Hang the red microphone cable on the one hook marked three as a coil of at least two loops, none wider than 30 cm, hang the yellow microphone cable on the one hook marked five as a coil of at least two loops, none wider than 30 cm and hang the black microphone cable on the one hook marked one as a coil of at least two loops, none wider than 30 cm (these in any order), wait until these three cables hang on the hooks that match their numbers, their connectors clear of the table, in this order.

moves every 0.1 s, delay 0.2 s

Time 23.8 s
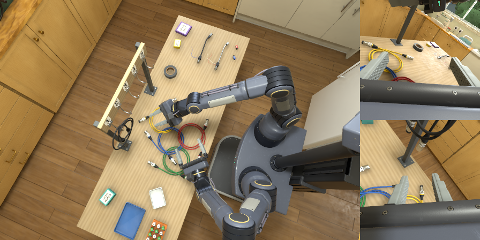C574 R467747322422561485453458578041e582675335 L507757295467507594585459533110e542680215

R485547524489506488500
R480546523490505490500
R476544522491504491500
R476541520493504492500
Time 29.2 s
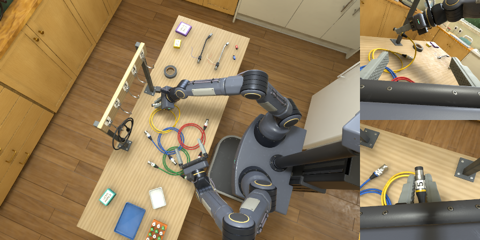C574 R469772353438578502504501600018e571683334 L507757295467507594585459533110e542680215

R535502528500520498500e507496471
R534510528500519498500e499503469
R532518526500517498500e493508474
R529524524500516498500e489511481
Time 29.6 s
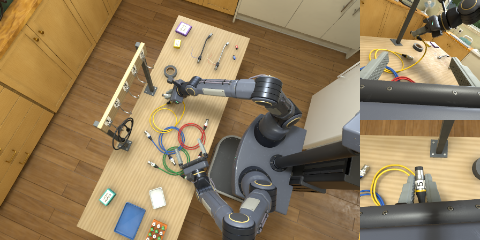C574 R482770363442580516529501596018e575680326 L507757295467507594585459533110e542680215

R527527522500515498500e487512487
R525527521500514498500
R521527518500511499500
R518527515500509499500e487510505
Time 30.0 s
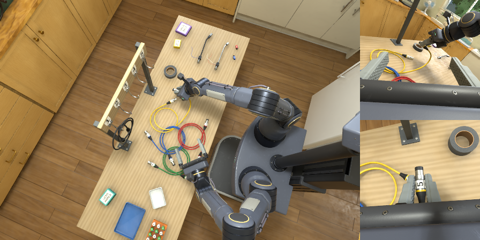C574 R494780374449581529551501586018e572683318 L507757295467507594585459533110e542680215

R514524511500507499500e488510507
R510522508500505500500e489508512
R507521506500504500500e491506517
R505520504e492505521
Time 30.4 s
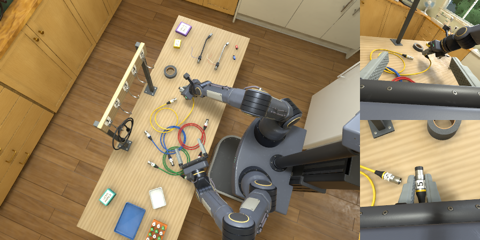C574 R502791380455582536563500578018e567687320 L507757295467507594585459533110e542680215

R503519503500502500500e494506522
R503517503e495507522
R502510502e497504514
Re499501507
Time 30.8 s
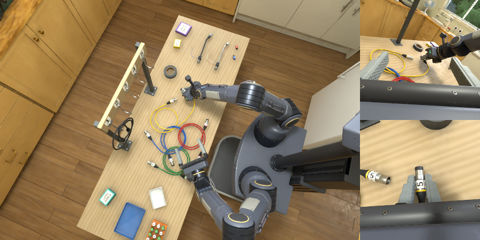C574 R504801382457582539566500575018e563690328 L507757295467507594585459533110e542680215

R501500500499500500500
hold
R501500500
R501500500500500500519 L502500501499500500488
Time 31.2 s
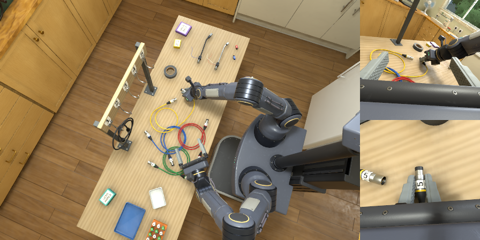C574 R504803383457582539567500574018e563690332 L507757295467507594585459533110e542680215

L505502503495502501500
L510505505491505502472
L513507507487507503500
R501498500 L515508509484508503473
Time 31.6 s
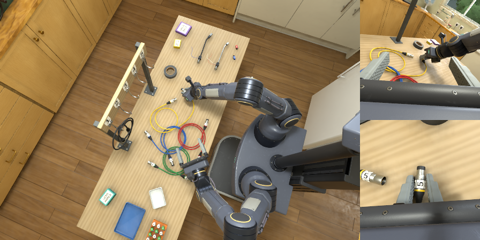C574 R504803383457582538567500574029e563690332 L508758296469511595586461533100e543679215

R501490500 L516509509483509503500
R502480500500499500500e506494480 L516510508484509503486
R504472499500495500500e516485493 L515512507484509504500
R508469501500490500500e525477510 L515513507483508504493
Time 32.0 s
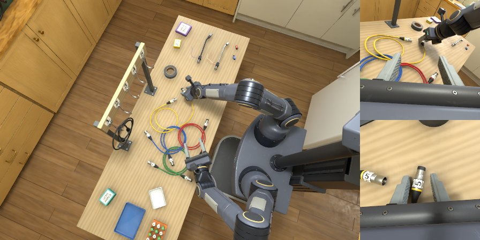C574 R504799382457582538567500575037e564689328 L515762300481534592592473529053e552675216

R510472501500487500500 L516515507483508503500
R510475501500486500500 L516517507483508503496
R508481500500488500500 L515520507483509503500
R506485500500492501500 L515522507484509503500
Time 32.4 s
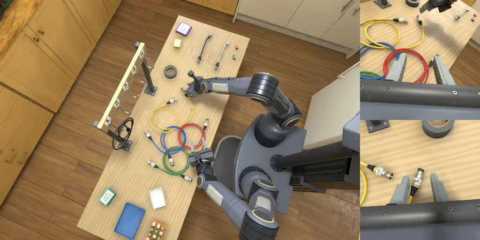C574 R507789383452582531555500583037e573681332 L520768302489552585596484523043e555673218

R504492500500496500500 L514524506484508503500
R502497500500498500500 L515524505484508503500
L514524505484508503500
L514524505484508504500
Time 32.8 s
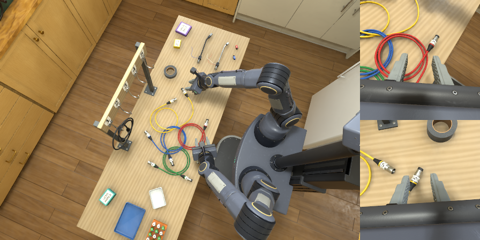C574 R509784383449582526546500589037e581676338 L526778305495571571599493514042e552673223

L511520504487507503500
L509515503490505502500
L505508501494502501500
hold
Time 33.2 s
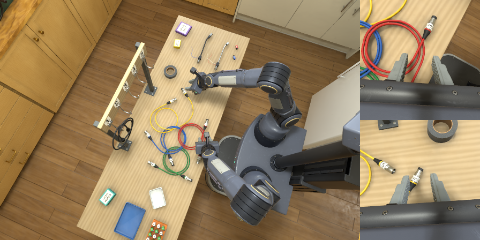C574 R509784383449582526546500589037e581676339 L531788307499584554600499503042e551672238

hold
hold
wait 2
R500499498 L502499500
hold
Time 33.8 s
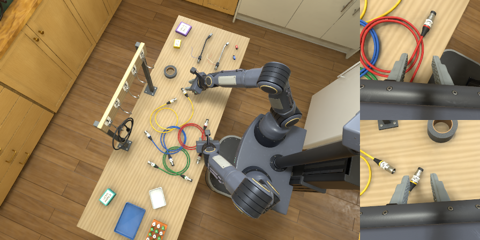C574 R509784383449582526546500589037e581676339 L531788307499585552600500503042e552672240

L502499499
hold
hold
L500509506
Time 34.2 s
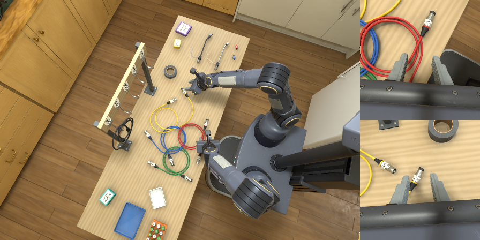C574 R509784382449582526546500589037e581676338 L532788307499585552600500503042e552672240

L499518513
L499523516500501500500
L499522515
L499520511
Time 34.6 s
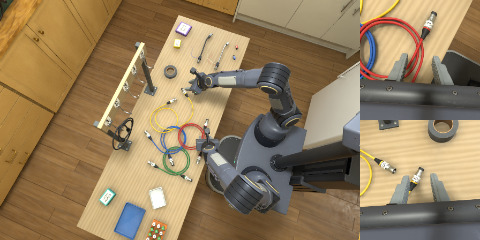C574 R509784382449582526546500589037e581676338 L531793311499585552600500502042e546675242

L500517506
L501515502
L501513500
hold
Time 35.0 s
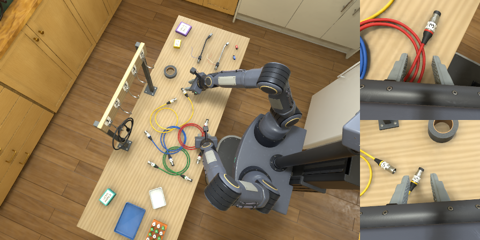C574 R509784382449582526546500589037e581676338 L531803315499585552600500502042e530686243

L501501500
L501500500
L501500499500500500460
L500500499500500500460
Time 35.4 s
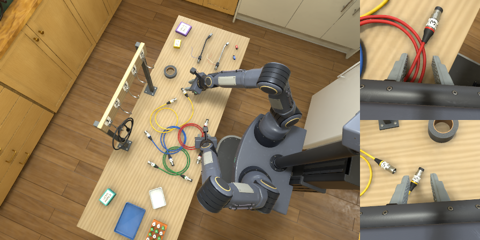C574 R509784382449582526546500589037e581676338 L531805315499585552600500502042e527689242

L500500499500500500460
L501499500
hold
L501500500500500500467
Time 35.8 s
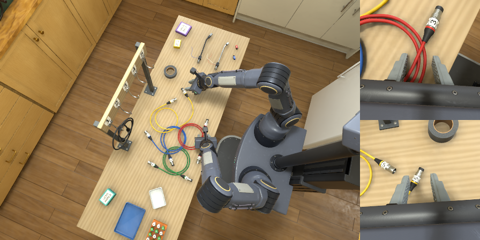C574 R509784382449582526546500589037e581676338 L531805315499585552600500502040e527689242

hold
hold
L500495499
L499486499
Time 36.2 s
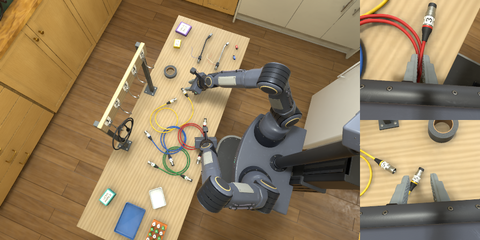C574 R509784382449582526546500589037e581676338 L531804315499585552600500502008e527689242

L498476500
L496471501
L495471501
L496478500
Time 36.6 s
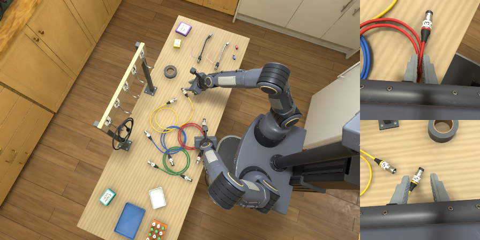C574 R509784382449582526546500589037e581676338 L530798315499585552600500502008e536682245

L496485500
hold
hold
hold
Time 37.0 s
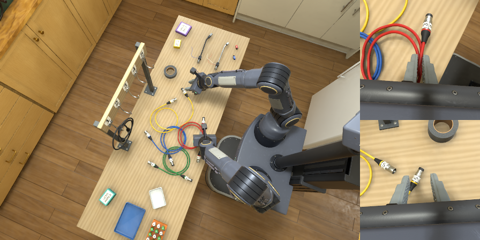C574 R509784382449582526546500589037e581676338 L528789315499585552600500502008e550674249

hold
hold
L498483500501503501500
L495466500501506501500
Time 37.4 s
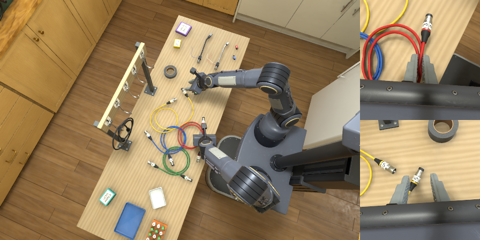C574 R509784382449582526546500589037e581676338 L528790315499585552600500502008e550673249

L493453500500508500500
L491447501500509500500
L486444502500510503500
L482445503501509505500
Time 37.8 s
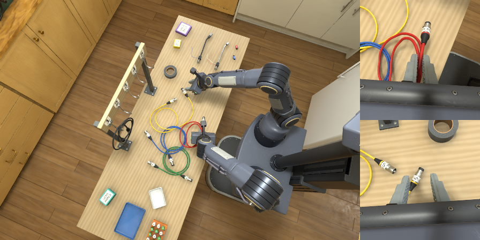C574 R509784382449582526546500589037e581676338 L525775315504585553600500493008e559669246

L477447505502508508500
L473449507503507510500
L469452509504507513500
L466454510506506515500
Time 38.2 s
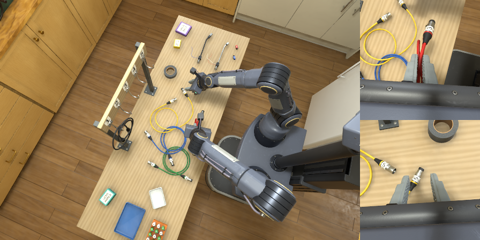C574 R509784382449582526546500589037e581676338 L517752317503584553598509480008e566667239

L463455510507503517500
L463457510508501519500
L465461510508499519500
L468465510508498518500
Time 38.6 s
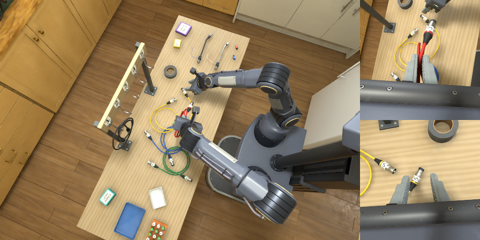C574 R509784382449582526546500589037e581676338 L501733322488579560592532476008e566667237

L469469509509496518500
L471471508510495518500
L473473507510494518500
L474475507509494517500
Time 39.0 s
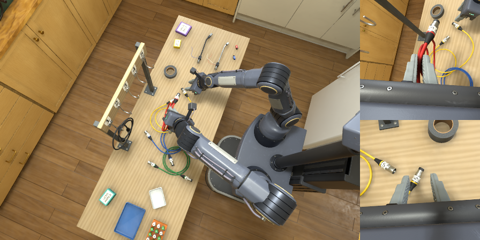C574 R509784382449582526546500589037e581676338 L487719326467565568581557484008e566667236

L475475507510494517500
L477476506509494516500
L480480504508495513500
L485484503506496510500
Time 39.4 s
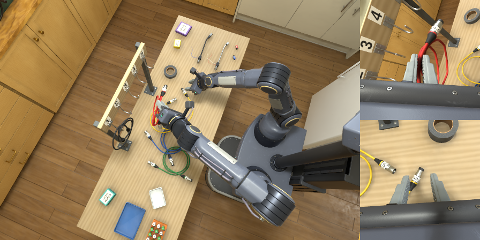C574 R509784382449582526546500589037e581676338 L475707329446543572563578501008e564667236

L492490501504498506500
L499495500502499503500
hold
hold
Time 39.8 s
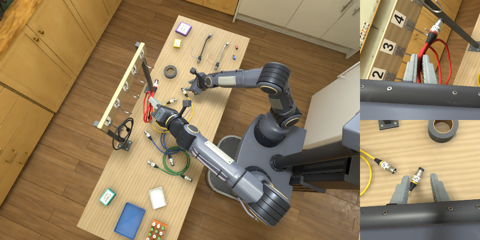C574 R509784382449582526546500589037e581676338 L470703330440533573556583508008e562668236

hold
hold
hold
L501499500500500501500
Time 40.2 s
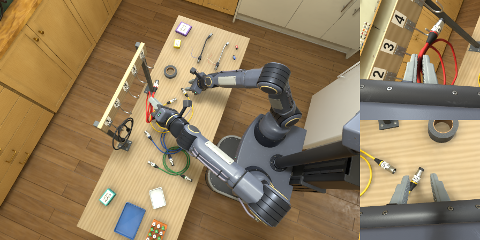C574 R509784382449582526546500589037e581676338 L470703330440533572555583508008e562668235

hold
hold
hold
hold
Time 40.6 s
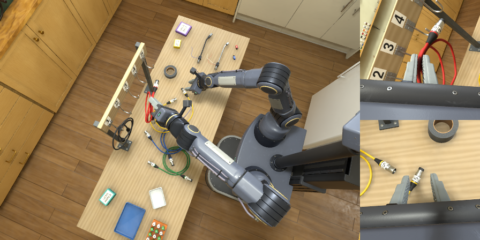C574 R509784382449582526546500589037e581676338 L470703330439533572555583508008e562668235

hold
hold
hold
hold
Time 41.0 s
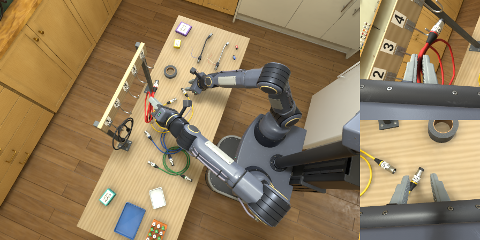C574 R509784382449582526546500589037e581676338 L470703330440533572555583508008e562668235

hold
L491499503
L481499507
L475500509
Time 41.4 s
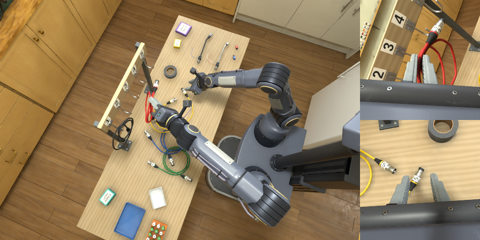C574 R509784382449582526546500589037e581676338 L470703330440533572555583508008e562668235

L476500508
L478500506
L479500505
L482501502
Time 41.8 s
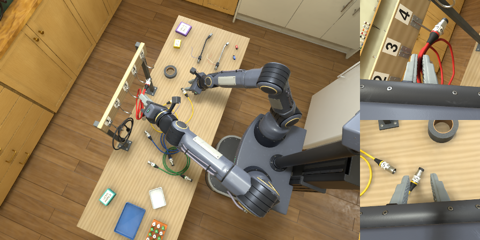C574 R509784382449582526546500589037e581676338 L458704335440533573555583508008e553671242

L487502500
L490504498
L492507498
L496511498
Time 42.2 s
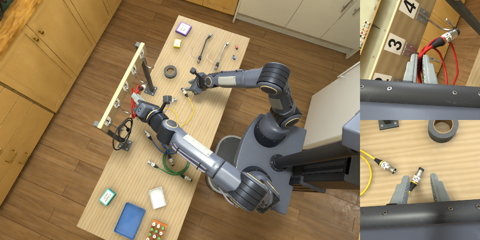C574 R509784382449582526546500589037e581676338 L452705335440533572555583508008e549673244

L499515498
L501516497
L501516496
L501514495
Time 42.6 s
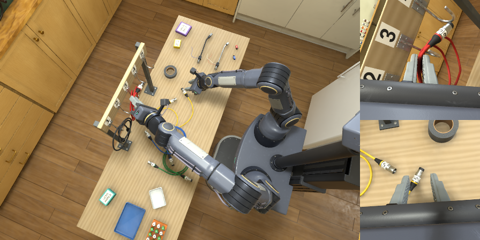C574 R509784382449582526546500589037e581676338 L450711334439533572555583509008e545675243

L501512494
L500506495
hold
hold
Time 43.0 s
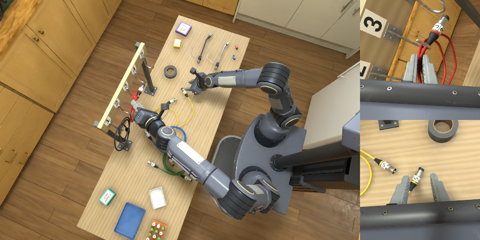C574 R509784382449582526546500589037e581676338 L450716332440533573555583508008e542677238

hold
hold
hold
hold
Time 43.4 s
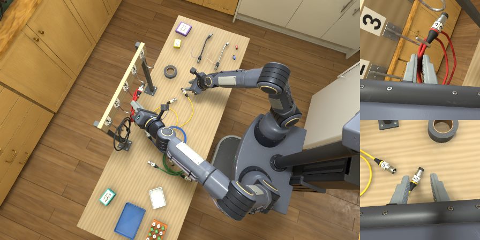C574 R509784382449582526546500589037e581676338 L450717332440533573555583508008e541677238

hold
hold
hold
hold
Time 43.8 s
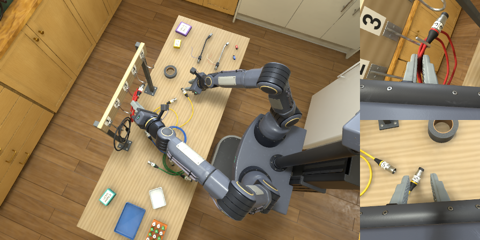C574 R509784382449582526546500589037e581676338 L450717332440533573555583508008e541677238

hold
hold
L501499499500499501521
L501500499499500500500
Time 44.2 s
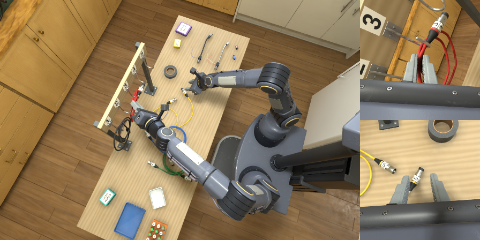C574 R509784382449582526546500589037e581676338 L450717332440533573555583508008e541677238

hold
L501499499500500500500
hold
hold
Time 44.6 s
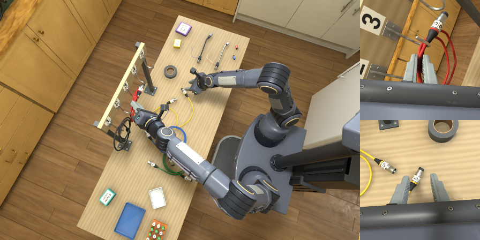C574 R509784382449582526546500589037e581676338 L450717331440534572555583508008e542677238

hold
hold
hold
L505497496
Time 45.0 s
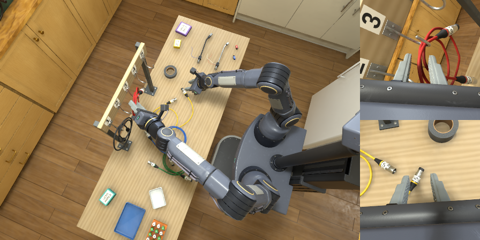C574 R509784382449582526546500589037e581676338 L450717331440533572555583508029e542677238

L511494489500500500504
L518492482
L524492479500500500513
L530493479
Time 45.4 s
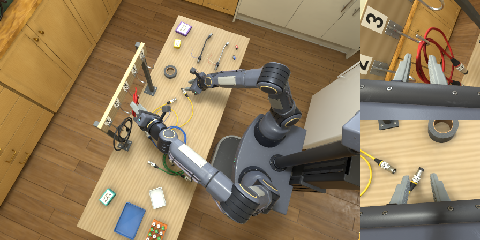C574 R509784382449582526546500589037e581676338 L452715328439533572555583508030e544676236

L535495481500500500505
L533497483
L527498486
L517499492
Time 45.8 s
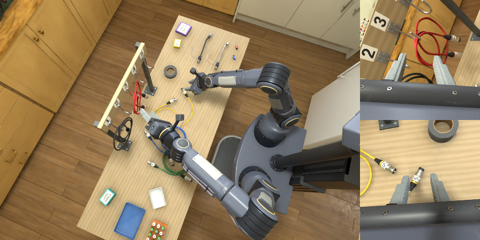C574 R509784382449582526546500589037e581676338 L466713320439533572555583508047e554672226

L507499497
hold
hold
hold
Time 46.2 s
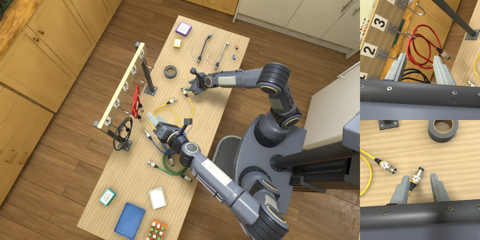C574 R509784382449582526546500589037e581676338 L471713317439533572555583508047e560670221

hold
hold
hold
hold
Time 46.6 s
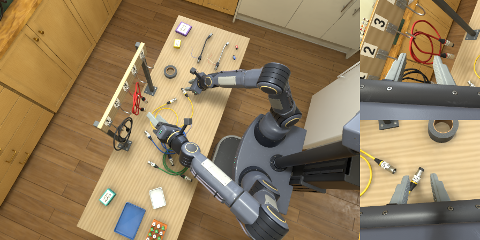C574 R509784382449582526546500589037e581676338 L471713317439533572555583508047e560670221

hold
hold
hold
hold
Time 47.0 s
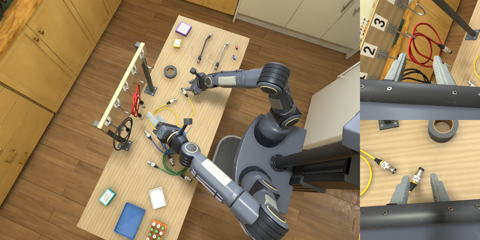C574 R509784382449582526546500589037e581676338 L471713317439533572555583508047e560670221

hold
hold
hold
hold
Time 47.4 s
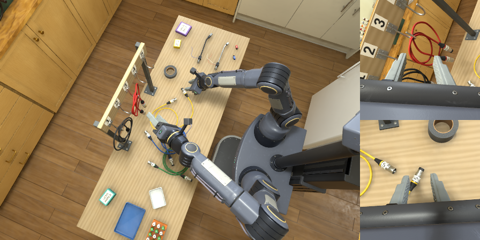C574 R509784382449582526546500589037e581676338 L471713317439533572555583508047e560670221

hold
hold
hold
hold
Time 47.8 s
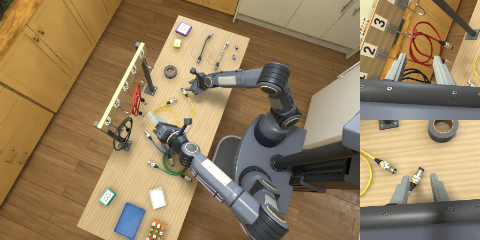C574 R509784382449582526546500589037e581676338 L471713317439533572555583508047e560670221

hold
hold
hold
hold
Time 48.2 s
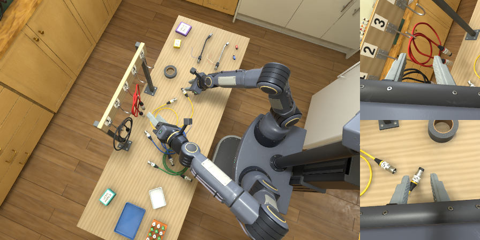C574 R509784382449582526546500589037e581676338 L471713317439533572555583508047e560670221

hold
hold
hold
hold
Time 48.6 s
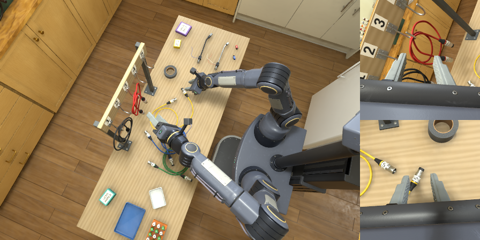C574 R509784382449582526546500589037e581676338 L471713317439533572555583508047e560670221

hold
hold
hold
hold
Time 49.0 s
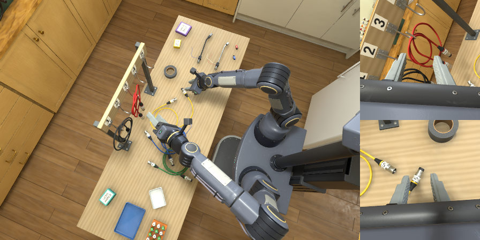C574 R509784382449582526546500589037e581676338 L471713317439533572555583508047e560670221

hold
hold
hold
hold
